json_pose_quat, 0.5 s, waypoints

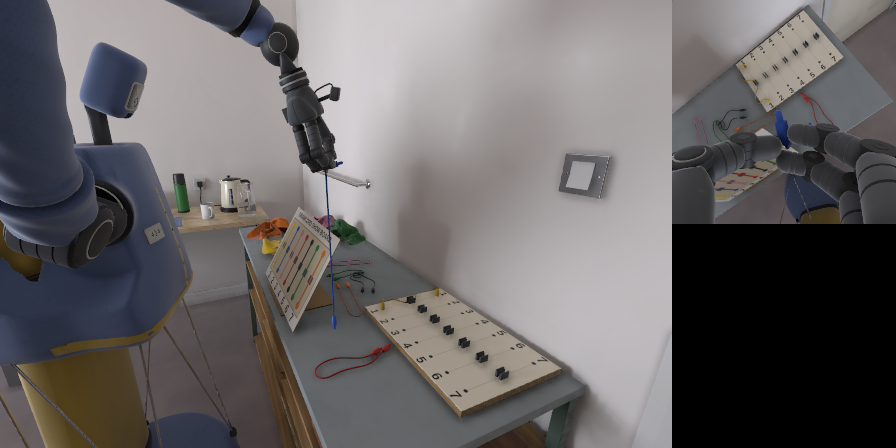R 600 -159 478, 36 6 -93, -39 -90 -21, 0, tips 0 -14 159, 15 12 161, -15 3 159. Base. Camera 519 -889 566, 13 95 -29, 99 -14 -1
{"arm": {"position": [0.600, -0.159, 0.478], "rotation": [0.068, -0.959, 0.216, -0.172], "gripper": 0.000, "thumb": [0.000, -0.014, 0.159], "index": [0.015, 0.012, 0.161], "middle": [-0.015, 0.003, 0.159]}, "base": [0.000, 0.000, 0.000]}

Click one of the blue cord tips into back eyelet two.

{"arm": {"position": [0.602, -0.152, 0.438], "rotation": [0.021, -0.984, -0.053, -0.167], "thumb": [0.000, -0.011, 0.158], "index": [0.015, 0.009, 0.159], "middle": [-0.015, 0.004, 0.159]}}
